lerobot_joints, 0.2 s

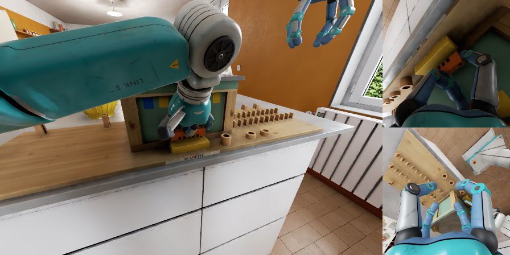R joints 133 82 -125 100 -58 82 117, 431 -383 260, 0 0 -100, -4 100 0, 50, tips 0 -32 123, 32 0 123, 0 31 123, -32 0 123. L joints 69 -4 -59 79 -153 100 171, 468 -104 55, 52 1 -85, -4 100 -1, 86, tips 0 41 123, -17 0 77, 0 -59 124, 11 0 97. Torso joints 480. Base. Head -17 24. Camera 165 -28 208, 87 -27 -41, -30 -96 0
{"right_j1.pos": 132.9, "right_j2.pos": 81.7, "right_j3.pos": -125.1, "right_j4.pos": 100.0, "right_j5.pos": -57.9, "right_j6.pos": 81.9, "right_j7.pos": 117.0, "right_grip.pos": 39, "right_thumb_x.pos": 0.0, "right_thumb_y.pos": -31.8, "right_thumb_z.pos": 123.1, "right_index_x.pos": 32.2, "right_index_y.pos": 0.0, "right_index_z.pos": 122.6, "right_middle_x.pos": 0.0, "right_middle_y.pos": 31.4, "right_middle_z.pos": 123.0, "right_ring_x.pos": -31.7, "right_ring_y.pos": 0.0, "right_ring_z.pos": 123.0, "left_j1.pos": 69.1, "left_j2.pos": -3.9, "left_j3.pos": -58.8, "left_j4.pos": 78.6, "left_j5.pos": -152.6, "left_j6.pos": 99.8, "left_j7.pos": 171.1, "left_grip.pos": 68, "left_thumb_x.pos": 0.0, "left_thumb_y.pos": 41.0, "left_thumb_z.pos": 123.3, "left_index_x.pos": -17.5, "left_index_y.pos": 0.0, "left_index_z.pos": 77.0, "left_middle_x.pos": 0.0, "left_middle_y.pos": -58.6, "left_middle_z.pos": 123.8, "left_ring_x.pos": 11.4, "left_ring_y.pos": 0.0, "left_ring_z.pos": 97.1, "t1.pos": 480.3, "forward.pos": 0.0, "left.pos": 0.0, "turn_left.pos": 0.0, "pan.pos": -17.2, "tilt.pos": 24.0}

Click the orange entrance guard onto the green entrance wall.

{"right_j1.pos": 132.9, "right_j2.pos": 81.7, "right_j3.pos": -125.1, "right_j4.pos": 100.0, "right_j5.pos": -57.9, "right_j6.pos": 81.9, "right_j7.pos": 117.0, "right_grip.pos": 40, "right_thumb_x.pos": 0.0, "right_thumb_y.pos": -32.0, "right_thumb_z.pos": 123.4, "right_index_x.pos": 32.1, "right_index_y.pos": 0.0, "right_index_z.pos": 122.6, "right_middle_x.pos": 0.0, "right_middle_y.pos": 32.2, "right_middle_z.pos": 123.2, "right_ring_x.pos": -31.9, "right_ring_y.pos": 0.0, "right_ring_z.pos": 123.0, "left_j1.pos": 68.9, "left_j2.pos": -3.9, "left_j3.pos": -58.9, "left_j4.pos": 78.5, "left_j5.pos": -152.6, "left_j6.pos": 99.6, "left_j7.pos": 171.1, "left_grip.pos": 57, "left_thumb_x.pos": 0.0, "left_thumb_y.pos": 22.5, "left_thumb_z.pos": 118.7, "left_index_x.pos": -17.7, "left_index_y.pos": 0.0, "left_index_z.pos": 79.2, "left_middle_x.pos": 0.0, "left_middle_y.pos": -32.8, "left_middle_z.pos": 123.5, "left_ring_x.pos": 18.3, "left_ring_y.pos": 0.0, "left_ring_z.pos": 85.5, "t1.pos": 480.3, "forward.pos": 0.0, "left.pos": 0.0, "turn_left.pos": 0.0, "pan.pos": -17.1, "tilt.pos": 24.0}
